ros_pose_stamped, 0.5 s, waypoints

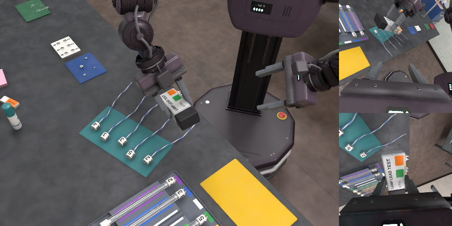R 586 -194 184, 17 50 -85, -69 68 27, 49. L 521 -3 224, -16 -72 -68, -89 -20 42, 74. Camera 1137 -71 852, -61 -16 -78, -25 97 0
right_pose: {position: {x: 0.5861, y: -0.1936, z: 0.1842}, orientation: {x: -0.340, y: 0.899, z: 0.214, w: 0.175}}
right_gripper: {position: 0.0492}
left_pose: {position: {x: 0.5209, y: -0.0029, z: 0.2240}, orientation: {x: 0.761, y: -0.510, z: 0.147, w: 0.373}}
left_gripper: {position: 0.0740}

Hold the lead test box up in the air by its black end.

right_pose: {position: {x: 0.5379, y: -0.1291, z: 0.1870}, orientation: {x: -0.490, y: 0.859, z: 0.137, w: 0.059}}
right_gripper: {position: 0.0408}
left_pose: {position: {x: 0.5652, y: -0.0577, z: 0.2197}, orientation: {x: 0.490, y: -0.766, z: 0.205, w: 0.362}}
